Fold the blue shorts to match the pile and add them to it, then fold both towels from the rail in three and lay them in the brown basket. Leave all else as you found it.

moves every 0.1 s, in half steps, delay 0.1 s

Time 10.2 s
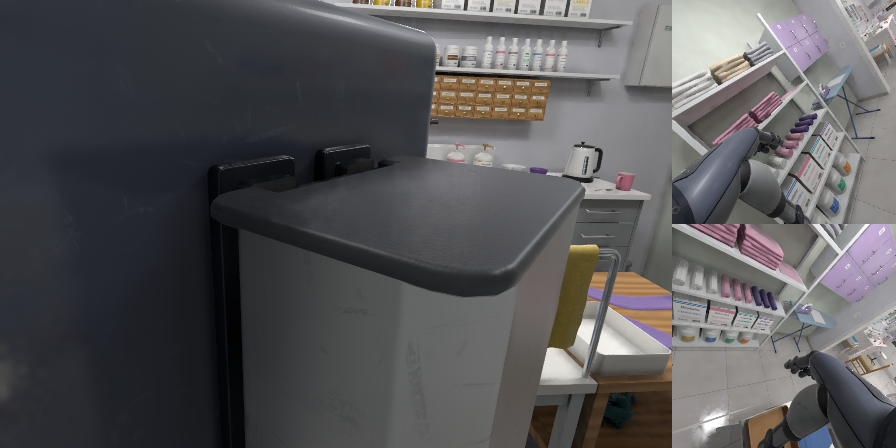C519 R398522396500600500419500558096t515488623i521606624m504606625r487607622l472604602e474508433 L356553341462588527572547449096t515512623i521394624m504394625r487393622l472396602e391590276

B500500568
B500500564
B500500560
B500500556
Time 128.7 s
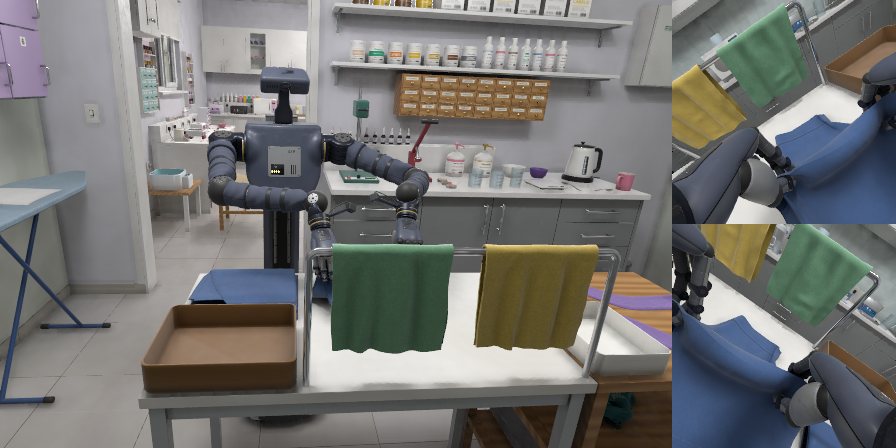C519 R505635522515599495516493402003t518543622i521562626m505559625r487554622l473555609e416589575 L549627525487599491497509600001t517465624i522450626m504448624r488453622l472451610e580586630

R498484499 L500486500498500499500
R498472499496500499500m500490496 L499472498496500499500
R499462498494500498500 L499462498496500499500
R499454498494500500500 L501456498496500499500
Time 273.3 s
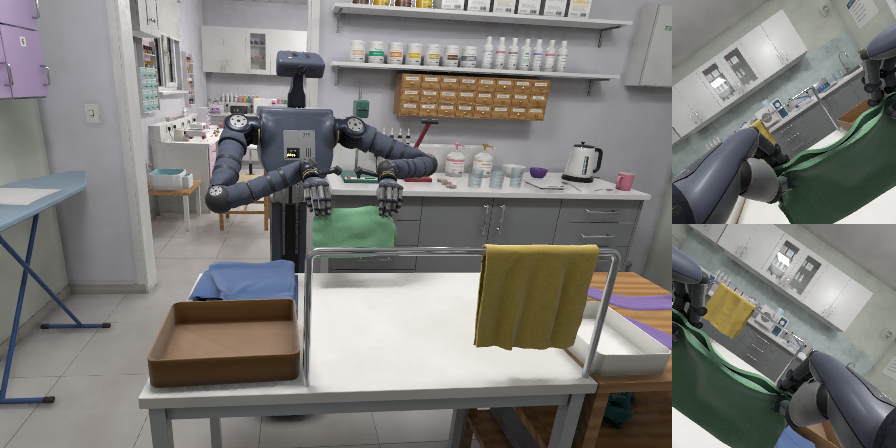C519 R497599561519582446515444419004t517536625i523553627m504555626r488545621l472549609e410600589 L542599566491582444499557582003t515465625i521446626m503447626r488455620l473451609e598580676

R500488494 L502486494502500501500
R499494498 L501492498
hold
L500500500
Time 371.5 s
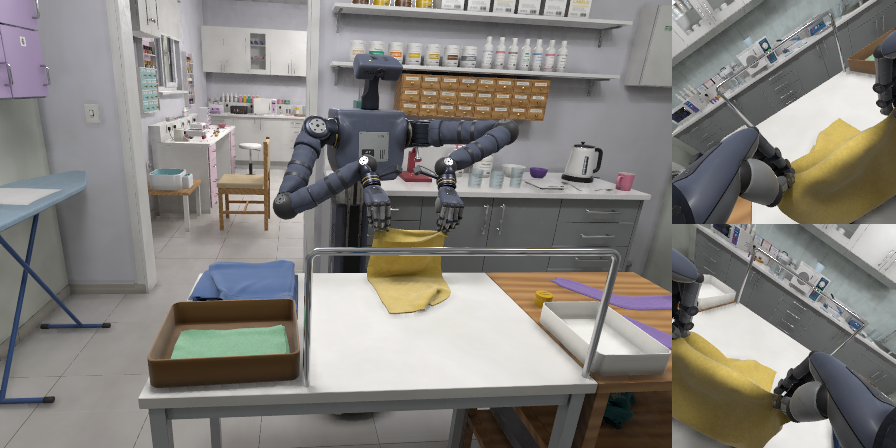C519 R545612567515598486513484402000t516539625i521553626m503549627r487547622l472549609e463608604 L591612571488598484492515599000t516461622i520453624m504452626r487453621l472451609e660541642

hold
hold
hold
hold
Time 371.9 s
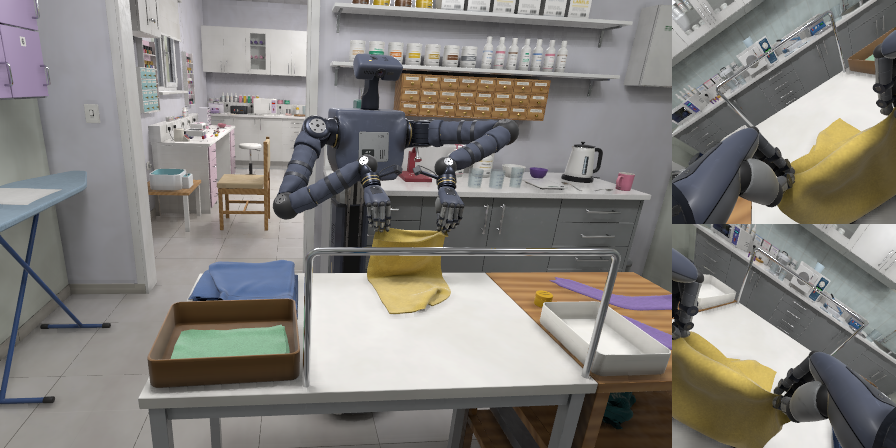C519 R545612567515598486513484402000t516539625i521553626m503549627r487547622l472549609e463608604 L591612571488598484492515599000t516461622i520453624m504452626r487453621l472451609e660541642

R498500506 L500500506498500499500
R499502510 L499502510
R499504516 L499502516
R498506520 L498504522
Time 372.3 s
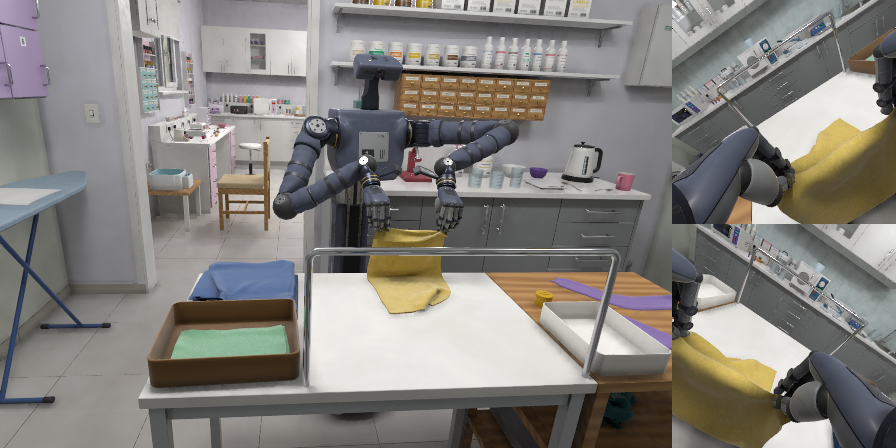C519 R545612568515598486513484402000t516539625i521553626m503549627r487547622l472549609e463608604 L591612572488598483492516598000t516461622i520453624m504452626r487453621l472451609e661542642

R497508526 L499508527
R498510529 L498512529
R498512529498500499500 L497514530498500499500
R497516530 L497514530
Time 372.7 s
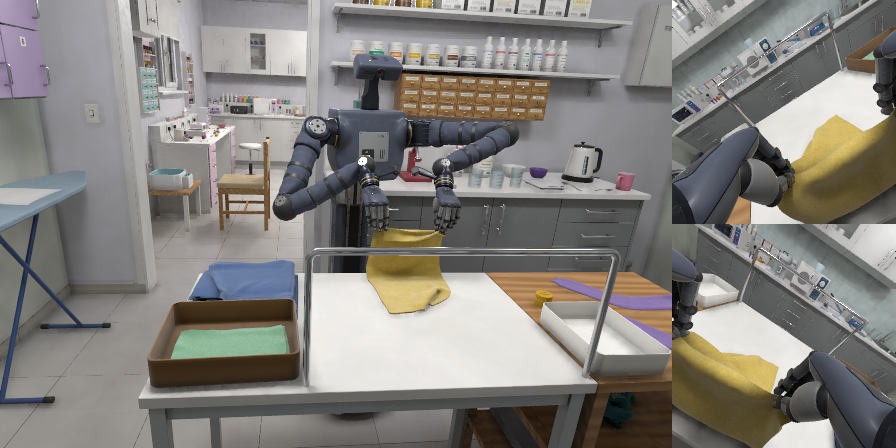C519 R544614573515598486513484402000t516539625i521553626m503549627r487547622l472549609e463610606 L590614577488598483492516598000t516461622i520453624m504452626r487453621l472451609e662544645

R496518528 L498516529
R497518526 L497518526e507510506
R497518524 L497520524e507512506
R498522522 L498520522e505516506
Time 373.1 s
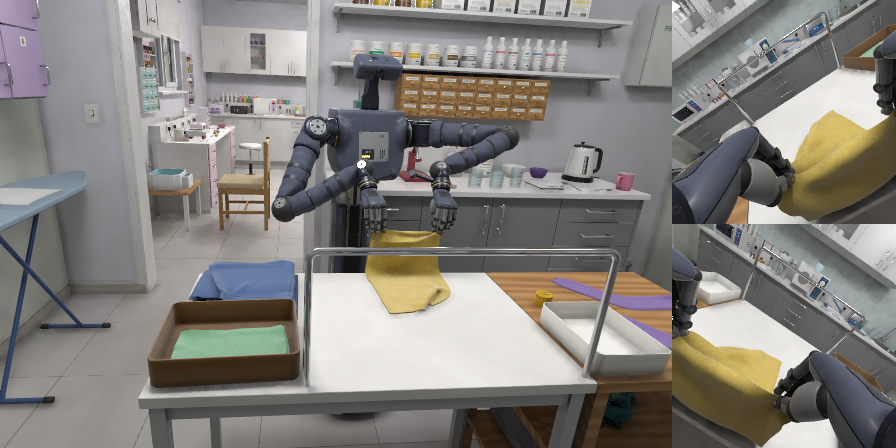C519 R544617579515598485513483402000t516539625i521553626m503549627r487547622l472549609e461612610 L590617583488598482492517598000t516461622i520453624m504452626r487453621l472451609e664547646

R500524523 L498524522e505514504
R500526523 L498526522
R499528518 L499528518502500501500
R497530516502500499500 L497530516
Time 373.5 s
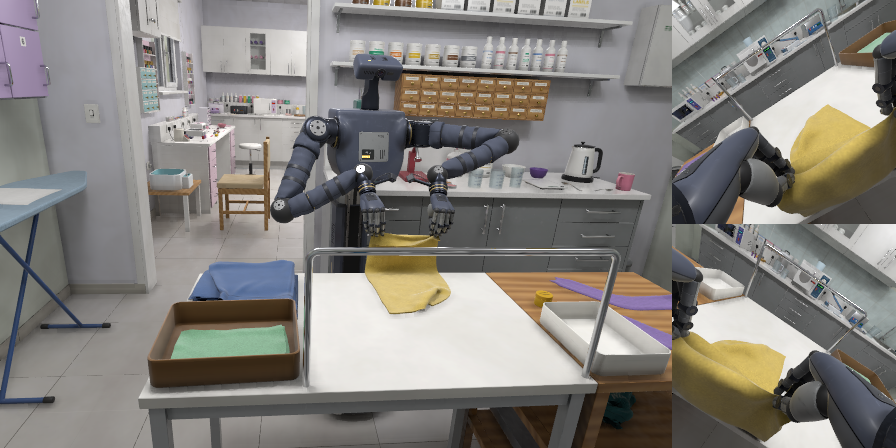C519 R544623585515598485513483402000t516539625i521553626m503549627r487547622l472549609e460615614 L589623588488598482492517598000t516461622i520453624m504452626r487453621l472451609e664551647

R497532510 L497532510502500501500
R499532502502500501500 L499532504
R501532496504500501500 L501532496504500501500
R500532494506500502500e489496503 L502532492e493508490
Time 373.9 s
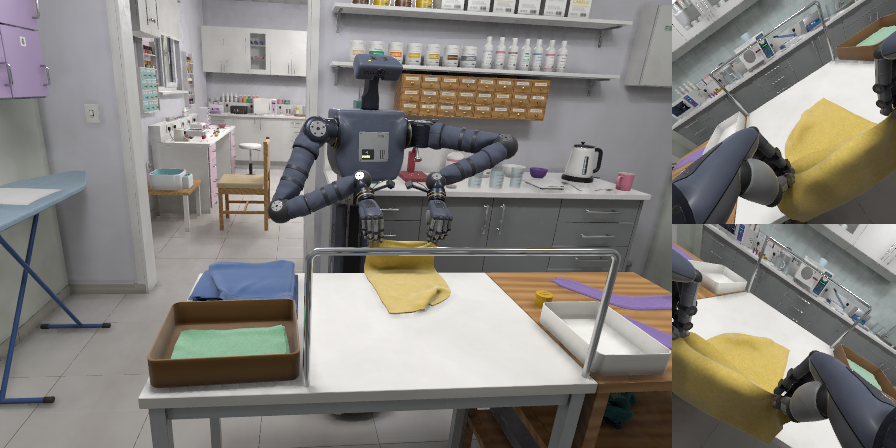C519 R543630587516598486513484402000t516539625i521553626m503549627r487547622l472549609e457616618 L589630591488598483492516598000t516461622i520453624m504452626r487453621l472451609e664555647

R501532490506500500500 L501532490504500499500
R502532486504500499500 L499530487506500500500
R500530485504500501500 L500530485
R500526485504500501500 L503528484504500501500
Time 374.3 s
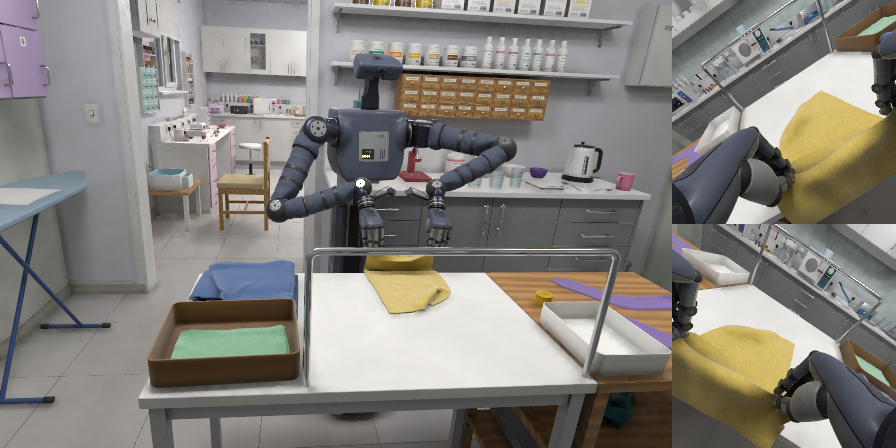C519 R544636585515598490513488402000t516539625i521553626m503549627r487547622l472549609e455616619 L589636589488598487492512599000t516461622i520453624m504452626r487453621l472451609e662558644

R503526482504500499500 L503526482504500501500
R502526478504500499500 L502524478504500501500
R501524475504500501500 L502524478504500501500
R501522475504500501500 L503522476504500499500
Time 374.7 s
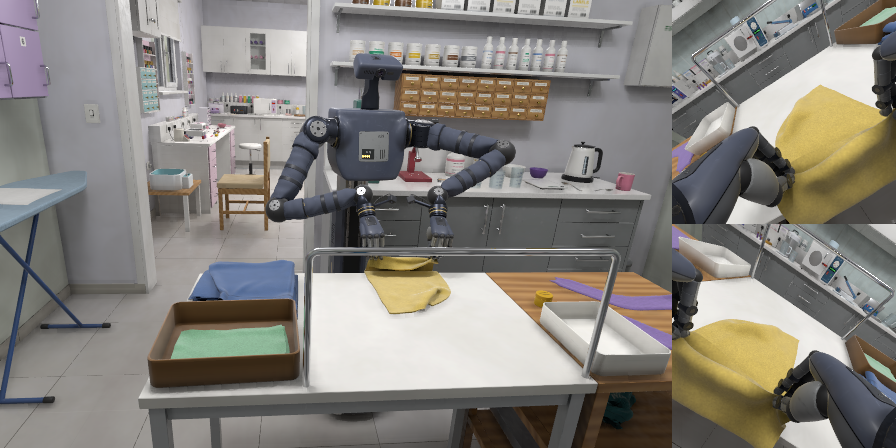C519 R544643581515599494513492401000t516539625i521553626m503549627r487547622l472549609e455616619 L590643584487599490492509599000t516461622i520453624m504452626r487453621l472451609e660560642

R503522476504500499500 L503522476504500499500e485498479
R503522476 L501522475504500501500
R503520476502500501500 L501520475504500501500
R502518478504500501500 L503518476
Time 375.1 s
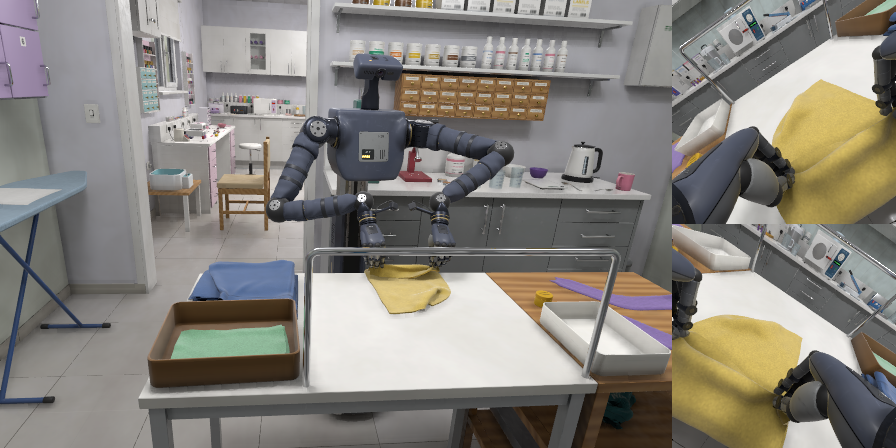C519 R544648575515599497513495401000t516539625i521553626m503549627r487547622l472549609e455616618 L590648579486599494492505600000t516461622i520453624m504452626r487453621l472451609e657561638

R502514480504500499500 L502516480502500501500
R501512482e501494490 L503512484502500499500
R502510486 L502508486502500499500
R500506492502500501500 L501506490502500501500
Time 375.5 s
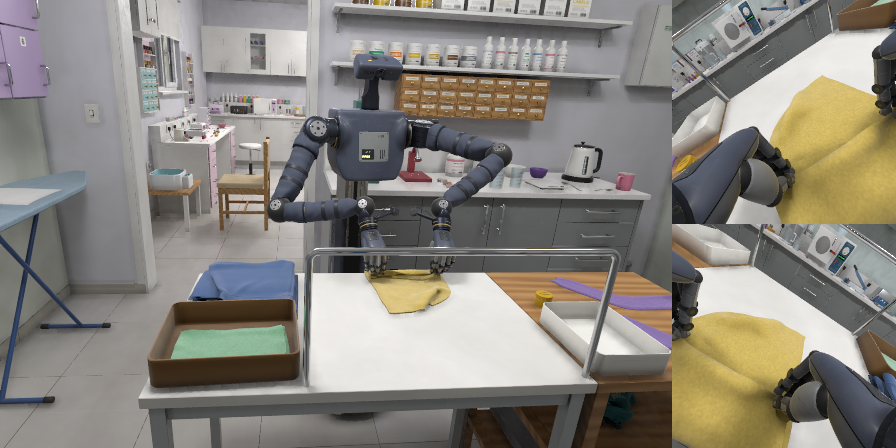C519 R545652571515599499513497401000t516539625i521553626m503549627r487547622l472549609e456615616 L591652575486599496492503600000t516461622i520453624m504452626r487453621l472451609e655562636

R499504496
hold
hold
R499500504 L499502502
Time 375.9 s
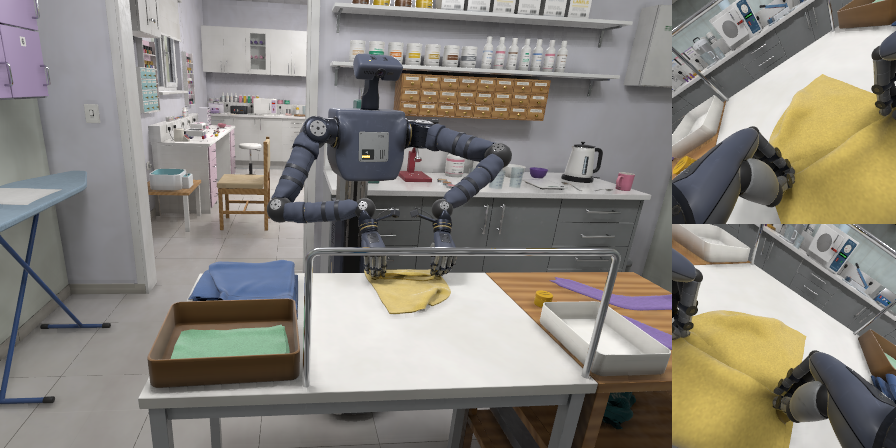C519 R545653570514599500513498401000t516539625i521553626m503549627r487547622l472549609e457615616 L591652573486599497492502600000t516461622i520453624m504452626r487453621l472451609e654562635

R498502506 L499504504
R500504506 L500504506502500501500
R500504506502500501500 L500504506
R500504506 L500504506502500499500
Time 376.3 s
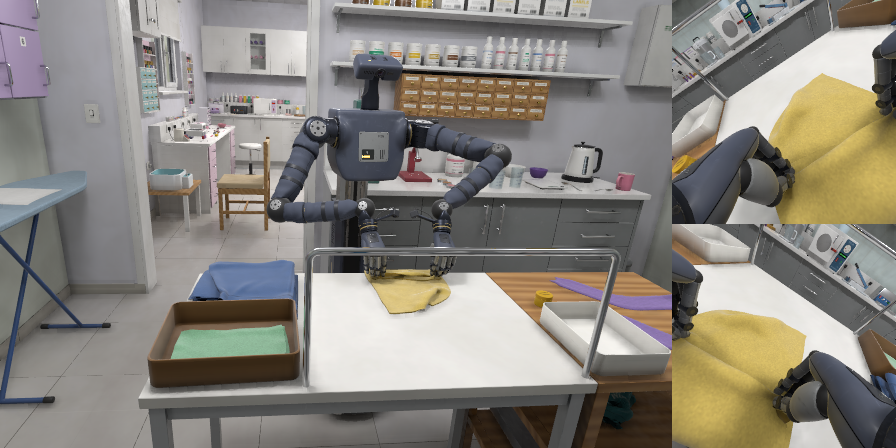C519 R545653570514599500513498401000t516539625i521553626m503549627r487547622l472549609e456615616 L591653574486599497492502600000t516461622i520453624m504452626r487453621l472451609e654563635

R498504506502500501500 L498504506
R499504504
hold
hold
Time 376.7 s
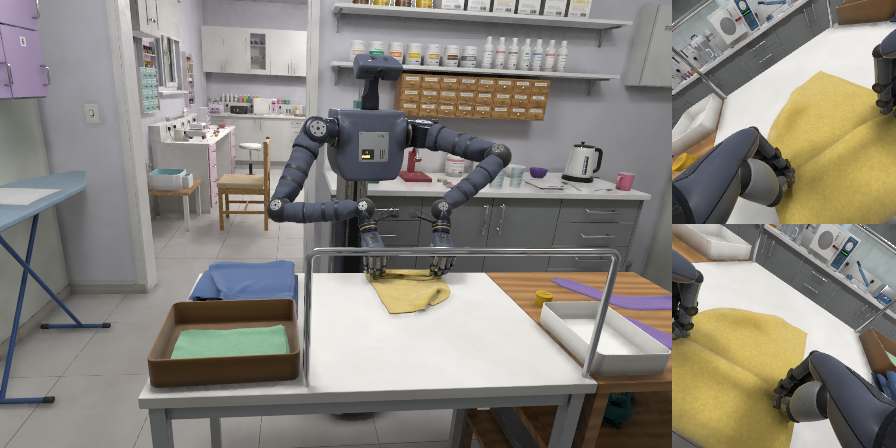C519 R545654572514599501513499401000t516539625i521553626m503549627r487547622l472549609e456615616 L590654575487599498492501600000t516461622i520453624m504452626r487453621l472451609e654563635

hold
R501500498t503530486i498484493m502492495r500502500l499502500 L501500498t502480491i499512494m501506496r500497501l500498500
R501500496t501511495i500501499m501506499r499510501l498510501 L502500494t500495498i500497500m500492500r499489501l498490501
R500502494t500486500i501516500m500520500r500520501l498523501 L502500494502500501500t499514502i501478502m500479500r499479502l498478501
R500502492t499477500i503519499m500527501r500522500l501525500 L500500494t499521502i501475501m500477501r499474500l500477500
R500500492t499475499i501519498m501522499 L500500492t499523503m501483500r501481499
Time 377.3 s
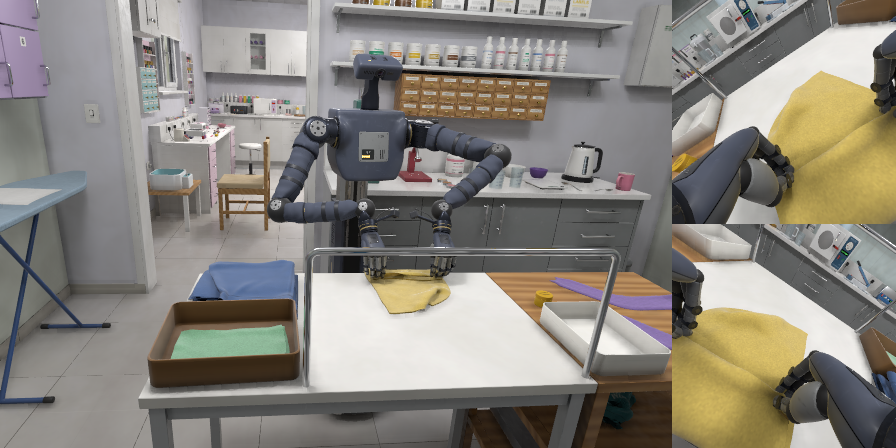C519 R545654571514599501513500401003t516540624i520559626m504556626r487556623l470559610e457615616 L591654575486599499492500600000t516461622i521448625m504445626r486443623l470442610e654562635

R502500494t499484499i500511499m501510498r501508499 L500500492i500488499m500489499l501492499
R501500496t500496500i500504500m500502499r500506499l501504499 L502500494t500505500m500495499l501495499
R501500496i500500501 L501500496t500500499
R500500494t500502500 L499500496t500499500
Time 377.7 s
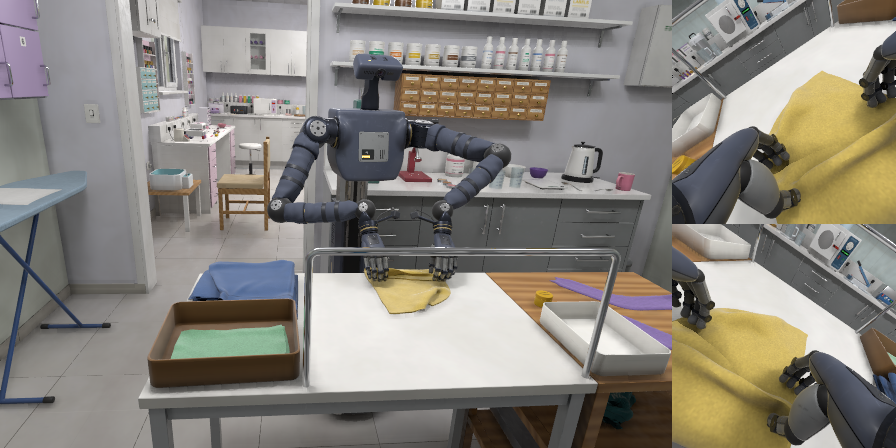C519 R545654570514599501513500401045t515516624i521577625m504576625r488572622l472577609e457615616 L591654573486599499492500600042t515483625i521426625m504426625r487424622l472424609e653562634

R500500494t500502500i500499500 L500500494
R500500494r500501500 L502500494
R502500494 L502498494
R502498494 L500500494
